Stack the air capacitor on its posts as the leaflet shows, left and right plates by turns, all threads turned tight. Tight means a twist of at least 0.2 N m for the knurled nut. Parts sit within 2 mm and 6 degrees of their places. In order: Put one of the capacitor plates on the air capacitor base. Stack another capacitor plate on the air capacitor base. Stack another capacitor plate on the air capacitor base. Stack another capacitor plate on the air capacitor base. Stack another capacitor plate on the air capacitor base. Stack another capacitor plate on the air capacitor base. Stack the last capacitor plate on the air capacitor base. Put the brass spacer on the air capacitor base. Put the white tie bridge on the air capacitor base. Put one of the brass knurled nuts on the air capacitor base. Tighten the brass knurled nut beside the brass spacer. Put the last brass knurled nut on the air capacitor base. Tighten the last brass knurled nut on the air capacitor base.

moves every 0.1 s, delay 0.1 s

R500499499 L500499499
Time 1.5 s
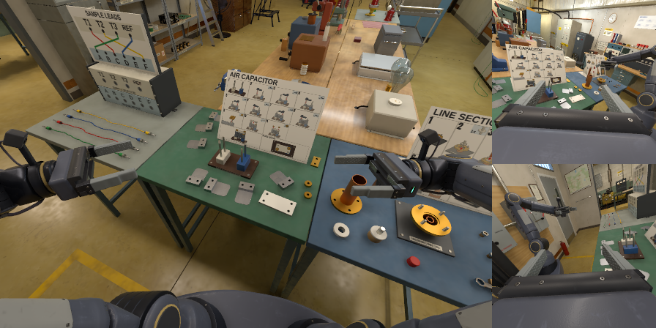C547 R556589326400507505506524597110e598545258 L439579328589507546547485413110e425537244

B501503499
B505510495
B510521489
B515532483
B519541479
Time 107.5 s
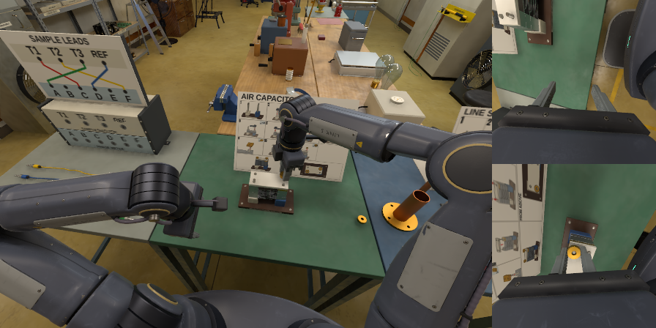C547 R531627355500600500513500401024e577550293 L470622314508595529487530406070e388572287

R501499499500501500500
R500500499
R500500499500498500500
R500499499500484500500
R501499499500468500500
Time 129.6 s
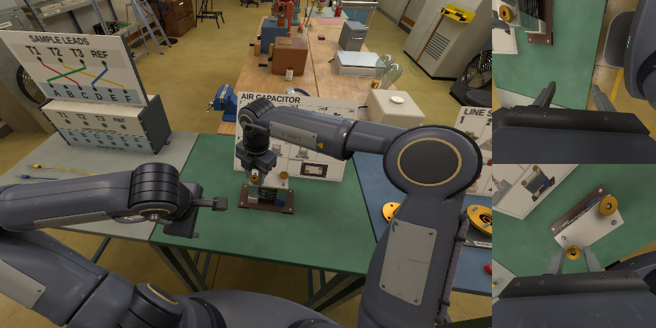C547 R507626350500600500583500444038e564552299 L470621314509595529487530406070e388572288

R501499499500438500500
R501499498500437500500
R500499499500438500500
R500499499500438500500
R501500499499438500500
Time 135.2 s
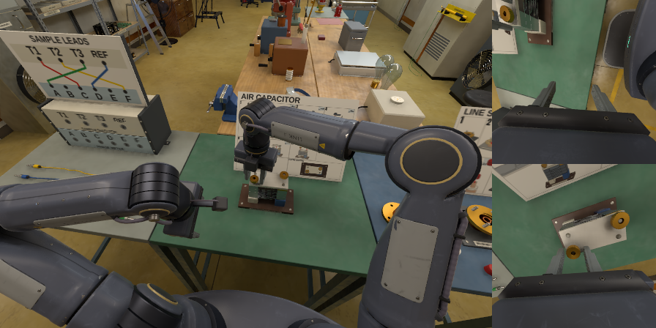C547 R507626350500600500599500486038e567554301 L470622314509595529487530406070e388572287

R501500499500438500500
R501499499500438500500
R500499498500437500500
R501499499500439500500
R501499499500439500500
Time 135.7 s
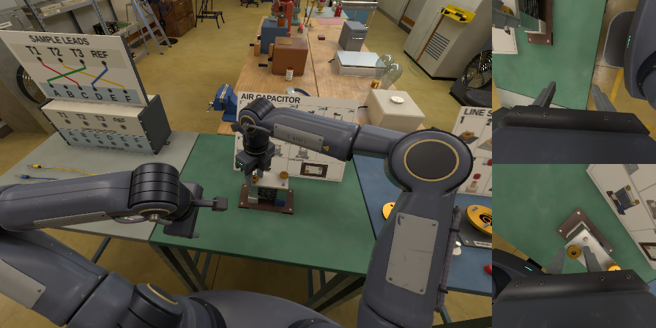C547 R507626350500600500564500576038e570559305 L470622314509595529487530406070e388572287

R500500499500438500500
R500500498500437500500
R501500499500438500500
R501499499500438500500
R501499499499437500500
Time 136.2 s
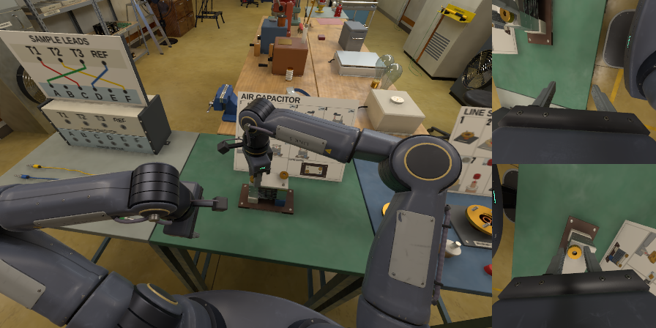C547 R507626350500600500450500587038e575567310 L470622314509595529487530406070e388572287

R501499499499437500500
R500500499500438500500
R500500499500439500500
R501499498500443500500
R501499499500453500478
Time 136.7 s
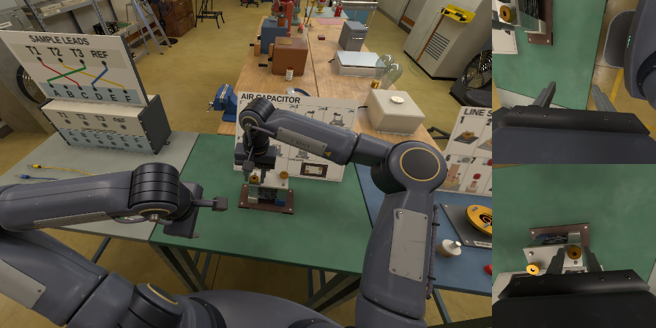C547 R507626350500600500400500505038e576573313 L470622314508595529487530406070e388572287

R501499499500470500500
R500500499
hold
hold
hold
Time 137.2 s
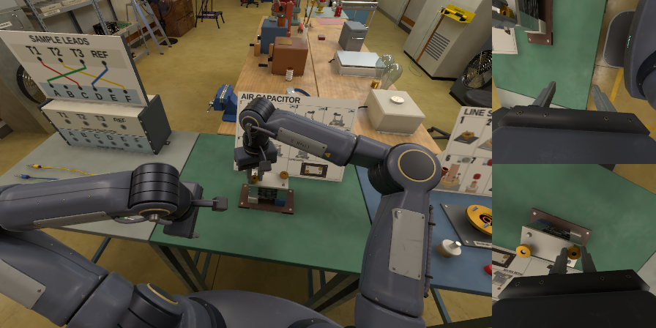C547 R507626350500600500405500470025e577575315 L470622314508595529487530406070e388572287

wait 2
R501500499500519500500
R501500499500539500500
R501500499500554500500e498491495
R502500499500559500500
R502500499500561499500
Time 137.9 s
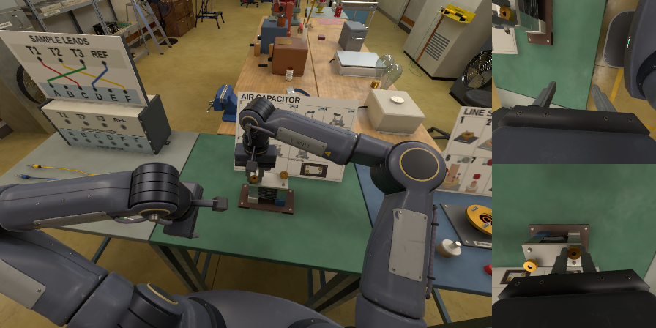C547 R507626350500600500401500516024e576573313 L470622314508595529487530406070e388572288

R502500499500562499500
R502500499500563499500
R502500499500563499500
R503500498500563499500
R503499498500563499500
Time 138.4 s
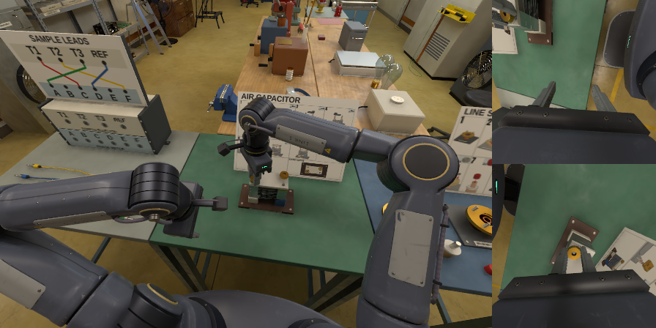C547 R507626350500600500481500598024e573564308 L470621314508595529487530406070e389571288

R503499498500564499500
R503499498500562499500
R503499498500562499500
R503499497500563499500
R502499497500563499500
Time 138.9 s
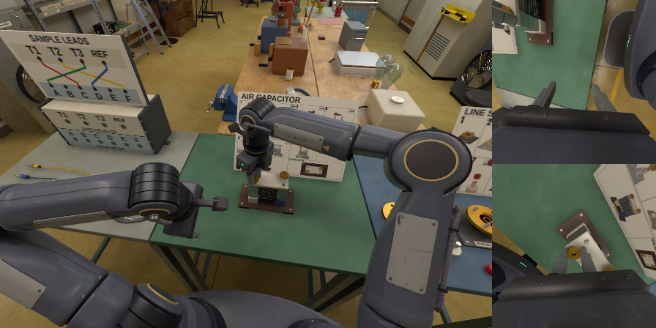C547 R507626351500600500573500569024e570559304 L471621314508595529487530406070e389571287

R502499497500562499500
R502499497500563500500
R502499497500562500500
R502499497500563500500
R502499497500562500500
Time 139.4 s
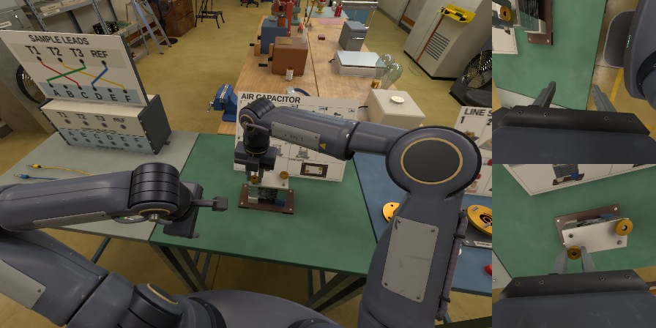C547 R507626351500600500589500454024e564552298 L471621314508595529487530406070e389571287

R501499497500557500500
R501499497500549500513
R501499497500531500500
hold
hold
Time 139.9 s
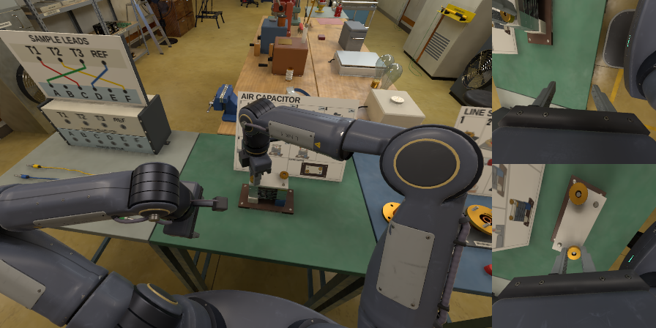C547 R507626350500600500531500405024e561549296 L471621314508595529487530406070e389571287

hold
R501499499500500500500
R500499499500497500500
R500499499500481500500
R501499499500462500500
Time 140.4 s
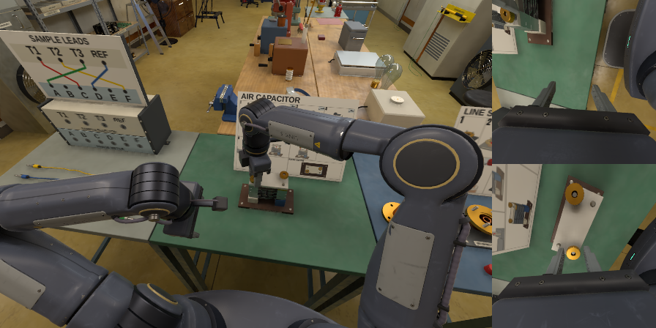C547 R507626350500600500534500406037e561549296 L470621314508595529487530406070e388571287

R501500499500448500500
R501500499500442500500
R500500499500439500500
R501499499500438500500
R501499499500438500500
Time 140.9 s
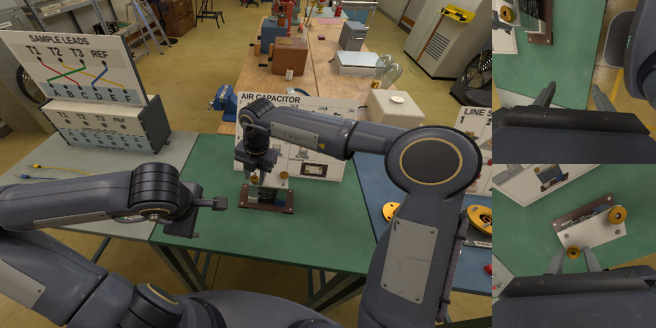C547 R507626350500600500597500475037e566554301 L470621314509595529487530406070e388572287

R501499499500438500500
R500500499500438500500
R500499499500438500500
R501500498500437500500
R501499499500437500500
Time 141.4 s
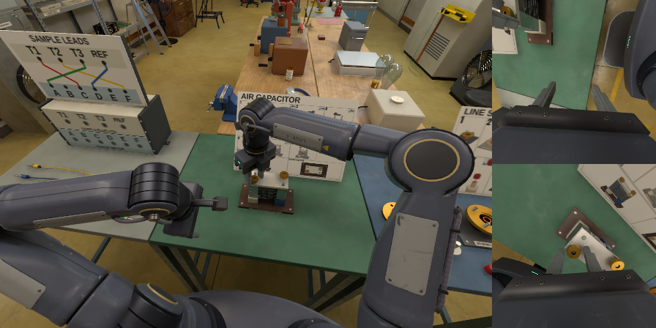C547 R507626350500600500565500576037e571560305 L470621314509595529487530406070e388572287

R501500499499438500500
R500500499499437500500
R500500499500439500500
R501499499500437500500
R501499499500438500500
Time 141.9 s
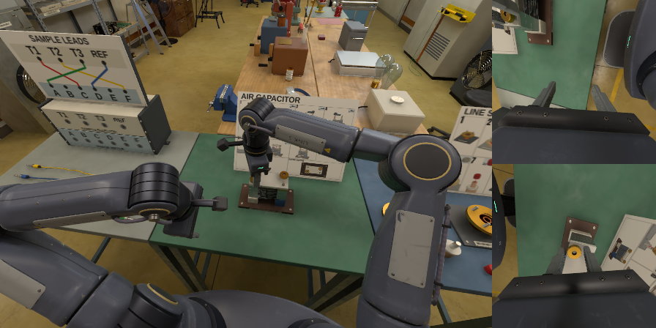C547 R507626350500600500460500592037e574567310 L470621314509595529487530406070e388572287

R501499499500438500500
R500500498500438500500
R501500498500438500500
R501500499500444500500
R501499499500452500478
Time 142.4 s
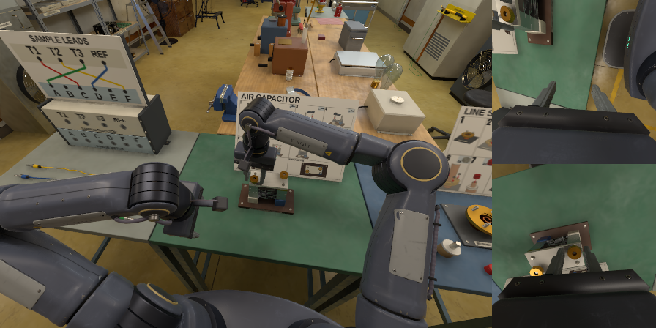C547 R507626350500600500401500515037e576573313 L470621314509595529487530406070e388572287

R500499499500470500500
R500499499500489500500
hold
hold
hold
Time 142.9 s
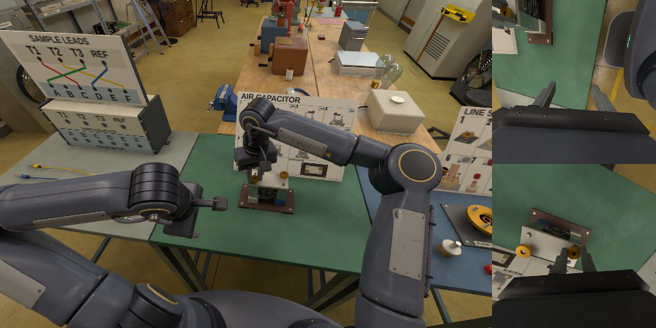C547 R507626350500600500405500470024e577575315 L470621314508595529487530406070e388571287

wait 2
R501500499500519500500e499499500
R501500499500540500500
R501500499500554500500
R502500499500558500500
R502499499500561500500
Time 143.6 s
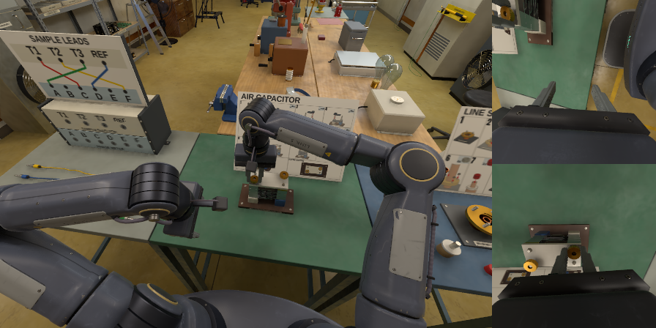C547 R507626350500600500404500527024e576571313 L470621314508595529487530406070e388571288

R502499499500562500500
R502499499500562500500
R502499499500562500500
R502499498500562500500
R503499498500562500500
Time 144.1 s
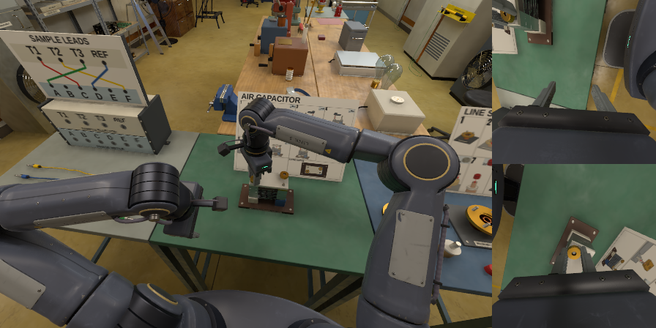C547 R507626350500600500481500598024e573564308 L471621314508595529487530406070e389571287

R503499498500563499500
R503499498500563499500
R503499498500563500500
R502499497500562500500
R502499497500563500500
